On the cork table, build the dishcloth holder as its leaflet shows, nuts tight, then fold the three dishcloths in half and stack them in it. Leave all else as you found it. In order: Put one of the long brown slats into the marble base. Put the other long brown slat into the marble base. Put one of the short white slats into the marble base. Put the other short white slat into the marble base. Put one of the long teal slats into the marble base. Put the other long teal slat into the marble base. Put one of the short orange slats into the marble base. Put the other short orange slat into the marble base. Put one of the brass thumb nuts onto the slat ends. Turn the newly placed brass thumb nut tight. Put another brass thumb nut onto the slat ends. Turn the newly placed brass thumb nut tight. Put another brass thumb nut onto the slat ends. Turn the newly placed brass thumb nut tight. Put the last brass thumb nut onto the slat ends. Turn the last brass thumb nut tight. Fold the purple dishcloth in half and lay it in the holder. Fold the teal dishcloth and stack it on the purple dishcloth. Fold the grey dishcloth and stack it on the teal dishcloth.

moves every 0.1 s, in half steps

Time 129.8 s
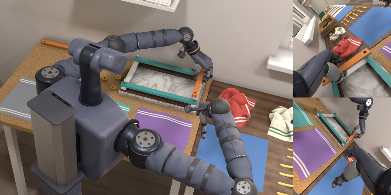C543 R577801535500600500497500600096t515488623i521606624m504606625r487607622l472604602e591766433 L585811614500600500406500535016t515469624i522438625m504438625r488439621l472441609e487769608

hold
hold
L502502501
L504504501500498500500
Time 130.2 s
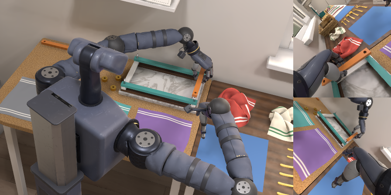C543 R577801535500600500497500600096t515488623i521606624m504606625r487607622l472604602e591766433 L585811614500600500406500535016t515469624i522438625m504438625r488439621l472441609e487769608

L503506500
L503506500500498500500
hold
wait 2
L500500500
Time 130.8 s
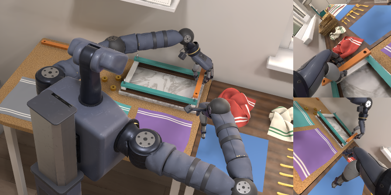C543 R577801535500600500497500600096t515488623i521606624m504606625r487607622l472604602e591766433 L586812614500600500406500534016t515469624i522438625m504438625r488439621l472441609e487770608

L498502499
L498504499
L499506502
L499508502
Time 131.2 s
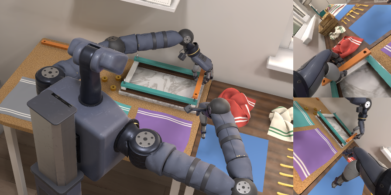C543 R577801535500600500497500600096t515488623i521606624m504606625r487607622l472604602e591766433 L586814614500600500406500534016t515469624i522438625m504438625r488439621l472441609e487771608

L500508500
L500506500
L500506500
L500506500
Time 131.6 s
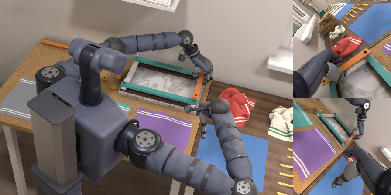C543 R577801535500600500497500600096t515488623i521606624m504606625r487607622l472604602e591766433 L586815614500600500406500534016t515469624i522438625m504438625r488439621l472441609e487772608

L498508499
L498508499
L500508500
L500506500
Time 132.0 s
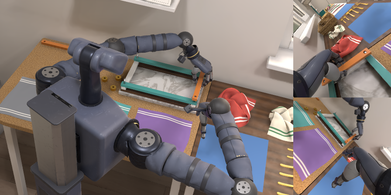C543 R577801535500600500497500600096t515488623i521606624m504606625r487607622l472604602e591766433 L586817614500600500406500534016t515469624i522438625m504438625r488439621l472441609e487773608

L500506500
L500508500
L500508500
L500508500
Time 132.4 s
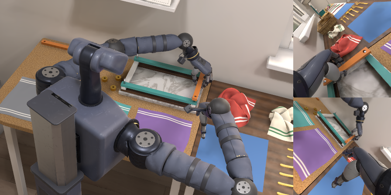C543 R577801535500600500497500600096t515488623i521606624m504606625r487607622l472604602e591766433 L586819614500600500406500534016t515469624i522438625m504438625r488439621l472441609e487773608

L500508500
L500510500
L500512500
L500500500
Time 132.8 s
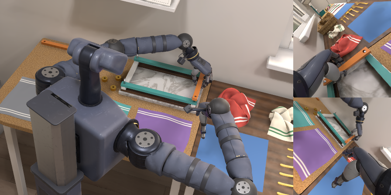C543 R577801535500600500497500600096t515488623i521606624m504606625r487607622l472604602e591766433 L586819614500600500406500534016t515469624i522438625m504438625r488439621l472441609e487774608

hold
hold
Li498515495m501507498r500505498
hold
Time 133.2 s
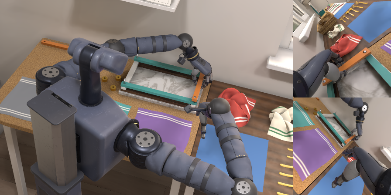C543 R577801535500600500497500600096t515488623i521606624m504606625r487607622l472604602e591766433 L586819614500600500406500534016t515469624i521438625m504438625r488439621l472441609e487774608

hold
hold
L498498499501498498500
hold
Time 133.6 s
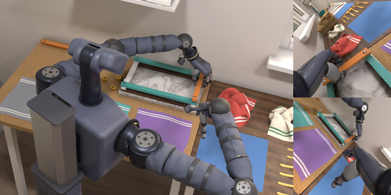C543 R577801535500600500497500600096t515488623i521606624m504606625r487607622l472604602e591766433 L586819613500600500406500533016t514469624i520438625m504438626r487439621l472441609e487774608

L500498500503500500500
L500500500503500500500
L501504498503500500500
L500506500503500500500
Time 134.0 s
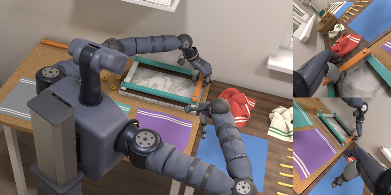C543 R577801535500600500497500600096t515488623i521606624m504606625r487607622l472604602e591766433 L586819614501600502406500534016t514470624i520438625m504438626r487439621l472441609e486774609

L500506500
L500506500
L500506500
L500506500
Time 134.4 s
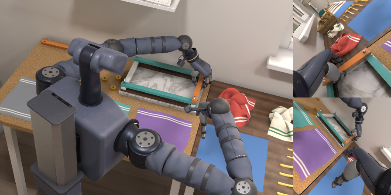C543 R577801535500600500497500600096t515488623i521606624m504606625r487607622l472604602e591766433 L586820614501600503406500534016t514469624i520438625m504438626r487439621l472441609e486774609

L500506500
L500504500
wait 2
Lt500485496i500508498m500504499r501503499
Lt500499500i500500501m500501500r500500501
Lt500501500i500498500m500498500r500498500l500498500
Lt500502500i500497500m500497500r500497500l500497500
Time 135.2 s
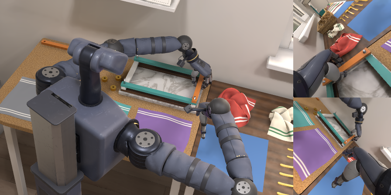C543 R577801535500600500497500600096t515488623i521606624m504606625r487607622l472604602e591766433 L586821614501600503406500534020t514472624i520437626m504437626r487438621l472440609e486775609

Lt500503499i500496499m500496499r500496499l500495500
L500502500t500504500i500495500m500495500r500495500l500491500
Lt501503500i501497500m500496500r500495500l500491500
hold
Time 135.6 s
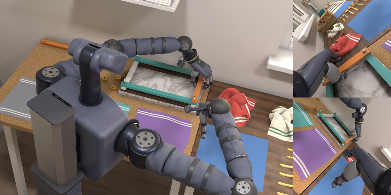C543 R577801535500600500497500600096t515488623i521606624m504606625r487607622l472604602e591766433 L586821614501600503406500534028t514475624i520432626m504432626r487432621l472431609e486775609

Lt501500500
hold
hold
L498486499
L497470500
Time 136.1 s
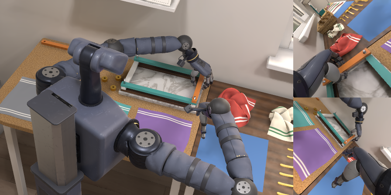C543 R577801535500600500497500600096t515488623i521606624m504606625r487607622l472604602e591766433 L586819613501600503406500534028t515475624i521432626m504431626r487431621l472430609e486774609

L488460506500498500500
L476458511498494499500
L452468525498486499500
L427482537497478500500e418486555
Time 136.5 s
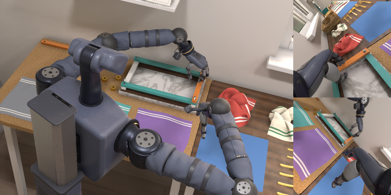C543 R577801535500600500497500600096t515488623i521606624m504606625r487607622l472604602e591766433 L578812617501600503403500526028t515475624i521432626m504431626r487431621l472430609e479771614

L416488541497476500500e406484553
L415490540497476500500
L415492540499476502500
L416492541499476502500
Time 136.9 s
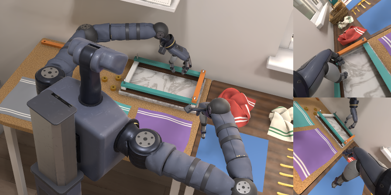C543 R577801535500600500497500600096t515488623i521606624m504606625r487607622l472604602e591766433 L559810626501600502400501508028t515475624i521432626m504431626r487431621l472430609e458769624

L416492541497476500500
L415492542497476500500
L415496542499474502500e417488511
L416498541499472502500
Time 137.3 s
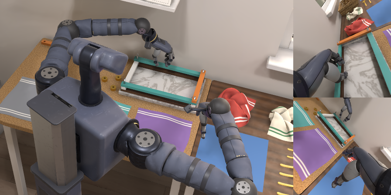C543 R577801535500600500497500600096t515488623i521606624m504606625r487607622l472604602e591766433 L540809635501600500401501488028t515475624i521432626m504431626r487431621l472430609e439767628

L415502540499472502500
L415502540499470502500
L416502541499470502500
L416502541500470500500
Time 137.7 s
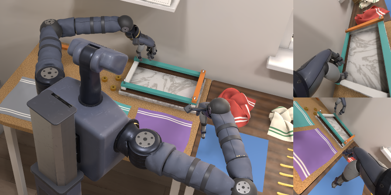C543 R577801535500600500497500600096t515488623i521606624m504606625r487607622l472604602e591766433 L522809644500600500406500466028t515475624i521432626m504431626r487431621l472430609e421767628

L416504541500470500500e427494486
L415504542500470500500
L414502541500470500500
L415502540499470502500
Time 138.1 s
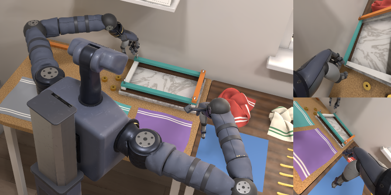C543 R577801535500600500497500600096t515488623i521606624m504606625r487607622l472604602e591766433 L503810653501600500417501445028t515475624i521432626m504431626r487431621l472430609e405767623

L416502541499470502500
L416504541500470503500
L416504541502470501500
L416502541500470500500
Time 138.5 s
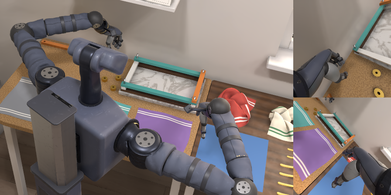C543 R577801535500600500497500600096t515488623i521606624m504606625r487607622l472604602e591766433 L484810662501600500432501427028t515475624i521432626m504431626r487431621l472430609e392768618

L415502540500470500500
L415502540500470500500
L416502541499470502500
L415502542499470502500
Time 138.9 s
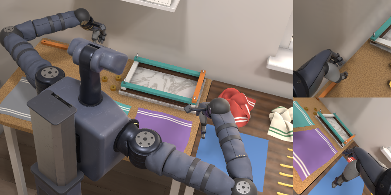C543 R577801535500600500497500600096t515488623i521606624m504606625r487607622l472604602e591766433 L465811670501600500450500413028t515475624i521432626m504431626r487431621l472430609e383768611

L415504542502470501500
L416504541502472501500
L418508539500474500500
L418514539500478500500
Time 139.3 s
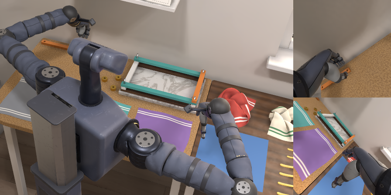C543 R577801535500600500497500600096t515488623i521606624m504606625r487607622l472604602e591766433 L447812679501600500469500405028t515475624i521432626m504431626r487431621l472430609e376768606

L419524538
L422534537
L423538539
L426540535
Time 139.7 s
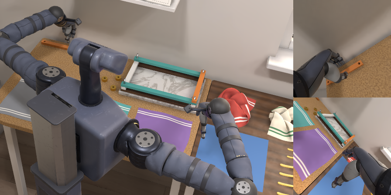C543 R577801535500600500497500600096t515488623i521606624m504606625r487607622l472604602e591766433 L429820688500600500472500404028t515475624i521432626m504431626r487431621l472430609e372768602

L439540528
L455540521
L476536511
L491530505
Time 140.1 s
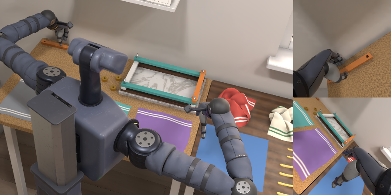C543 R577801535500600500497500600096t515488623i521606624m504606625r487607622l472604602e591766433 L421828691500600500472500404028t515475624i521432626m504431626r487431621l472430609e371769601

L497518500
hold
hold
hold
hold
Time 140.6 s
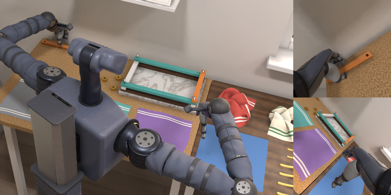C543 R577801535500600500497500600096t515488623i521606624m504606625r487607622l472604602e591766433 L421830691500600500472500404028t515475624i521432626m504431626r487431621l472430609e371769601

L502504501
L502508501
L500512500
L500512500
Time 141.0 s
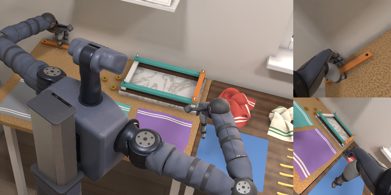C543 R577801535500600500497500600096t515488623i521606624m504606625r487607622l472604602e591766433 L421832692500600500472500404028t515475624i521432626m504431626r487431621l472430609e372769601

L500510500
L500510500500498500500
L500510500
L501510498
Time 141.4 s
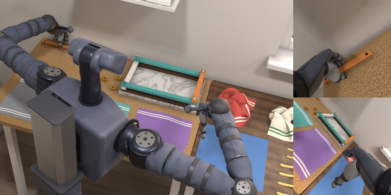C543 R577801535500600500497500600096t515488623i521606624m504606625r487607622l472604602e591766433 L421834692500600500473500404028t515475624i521432626m504431626r487431621l472430609e372769602

L501508498
L500506500
hold
L500504500
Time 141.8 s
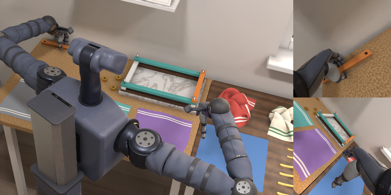C543 R577801535500600500497500600096t515488623i521606624m504606625r487607622l472604602e591766433 L421835692500600500473500404028t515475624i521432626m504431626r487431621l472430609e372769602

hold
hold
Li500501500m500502500l501501500
Lt500496501i500506500m500506500r500504500l501505500
hold
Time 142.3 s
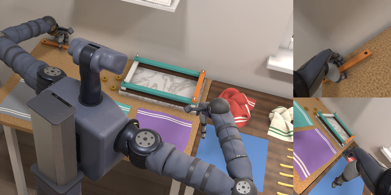C543 R577801535500600500497500600096t515488623i521606624m504606625r487607622l472604602e591766433 L421835692500600500473500404026t515475624i521433626m504433626r487432621l473431609e372769602

Lt500496500i500506500m500506500r500504500l500505500
Lt500494500i500506500m500506500r500504500l500504500
Lt500498499i500502499m500501499r500506500l500505500
Lt501485496i500507498m500503498r500508500l500506500
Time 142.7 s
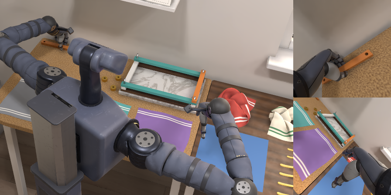C543 R577801535500600500497500600096t515488623i521606624m504606625r487607622l472604602e591766433 L421835692500600500473500404019t515472625i521439626m504438626r487438621l473437609e372769602

Lt503474490i500512495m500506496
Lt503467487i500516494m500508497r501503499
Lt502469487i499517493r501504498
Li499518493m501508497r501505498
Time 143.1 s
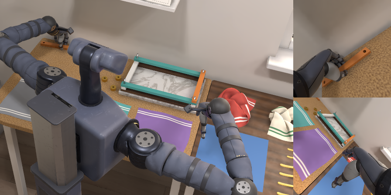C543 R577801535500600500497500600096t515488623i521606624m504606625r487607622l472604602e591766433 L421835692500600500473500404016t517469624i521438626m504439625r488440622l473442609e372769602

Lt501470488r500504499
Lt501471488
hold
L498492499
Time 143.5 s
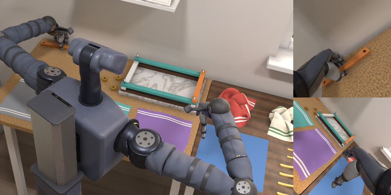C543 R577801535500600500497500600096t515488623i521606624m504606625r487607622l472604602e591766433 L421835692500600500473500404016t517469624i521438626m505439625r487440622l473442609e372769602

L500480497r501505498
L498464496
L499448494
L499434494
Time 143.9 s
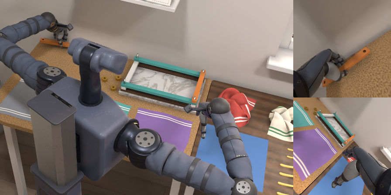C543 R577801535500600500497500600096t515488623i521606624m504606625r487607622l472604602e591766433 L421828691500600500473500404016t517469624i521438626m505439625r488440622l473442609e371768600

L499428492
L511434483500506500500
L527450473500512500500
L544466461500516500500
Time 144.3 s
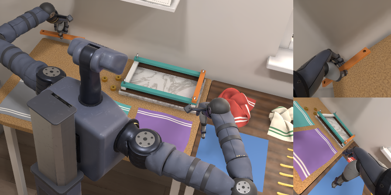C543 R577801535500600500497500600096t515488623i521606624m504606625r487607622l472604602e591766433 L423814687500600500469501405016t517469624i521438626m505439625r488440622l473442609e369767598

L554478451499520502500t500471488
L560486448499524502500
L560486448500524500500
L560486448498524499500
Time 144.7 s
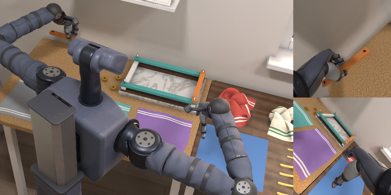C543 R577801535500600500497500600096t515488623i521606624m504606625r487607622l472604602e591766433 L436810676500600501453500412016t517469624i521438626m505439625r488440622l473442609e368767597

L560486448498524499500
L561486449500524500500
L560486448500522500500
L558486449498524499500
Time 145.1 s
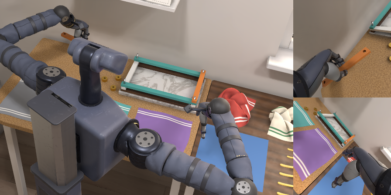C543 R577801535500600500497500600096t515488623i521606624m504606625r487607622l472604602e591766433 L449807665500600501438500421016t517469624i521438626m505439625r488440622l473442609e370767599

L557488454498524499500t499471488
L553492463500526500500
L548496472500530500500
L546500478500532500500
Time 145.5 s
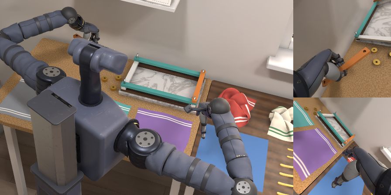C543 R577801535500600500497500600096t515488623i521606624m504606625r487607622l472604602e591766433 L461806656500600500423500436016t516469624i521438626m505439625r488440622l473442609e373768602

L543500481500532500500
L542500482498532499500
L542500482498532499500
Re500502500 L543500481500532500500e525498523
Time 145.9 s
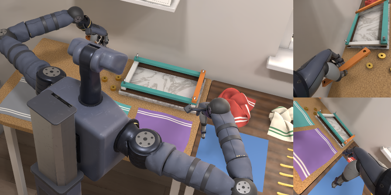C543 R577801535500600500497500600096t515488623i521606624m504606625r487607622l472604602e591766433 L471806652500600500410500456016t516469624i521438626m505439625r488440622l473442609e378769608

L543500481500532500500
L542500482500532500500
L541502481500532500500
L542500480500530500500
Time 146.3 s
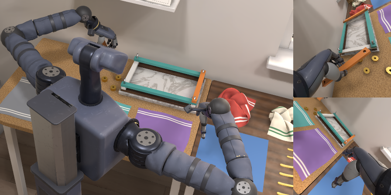C543 R577801535500600500497500600096t515488623i521606624m504606625r487607622l472604602e591766433 L480806648500600500402500480016t516469624i521438626m505439625r488440622l473442609e385769613

L543500481500530500500t498471488r501506497
L543500481500532500500
L543502481498532499500e540500524
L542502482498532499500
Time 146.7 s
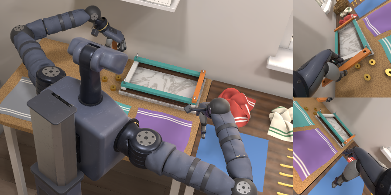C543 R577801535500600500497500600096t515488623i521606624m504606625r487607622l472604602e591767433 L490806644500600500400500504016t516469624i521438626m505439625r488440621l473442609e393770618

L542500482501532498500r500505498
L543500481500532500500
L543502481500532500500
L543510481500524500500
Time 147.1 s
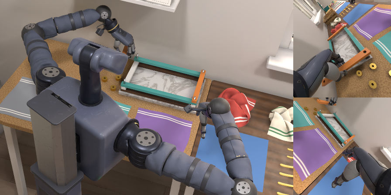C543 R577801535500600500497500600096t515488623i521606624m504606625r487607622l472604602e591767433 L499807640500600500404500528016t516469624i521438626m505439625r488440621l473442609e404771623

L541518484500514500500
L534520486
L526520490
L517514495
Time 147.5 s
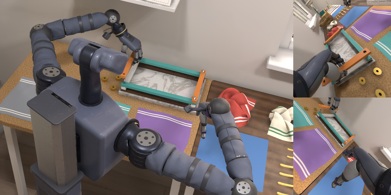C543 R577801535500600500497500600096t515488623i521606624m504606625r487607622l472604602e591767433 L507811637500600500406500534016t516469624i521438626m505439625r487440621l473442609e411773625

hold
hold
hold
hold
L500502500500502500500
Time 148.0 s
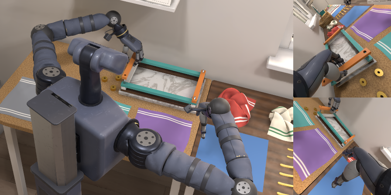C543 R577801535500600500497500600096t515488623i521606624m504606625r487607622l472604602e591767433 L508811637500600500406500534016t516469624i521438626m505439625r487440621l473442609e411773625

hold
L500504500500502500500
L500504500
hold
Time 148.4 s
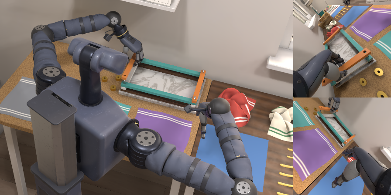C543 R577801535500600500497500600096t515488623i521606624m504606625r487607622l472604602e591767433 L508812637500600500406500535016t516469624i521438626m505439625r487440621l473442609e412774625

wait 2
L500500500
L500502500
L499504502500502500500t498472489i499519493m500507498r501506497
L499506502
L500506500
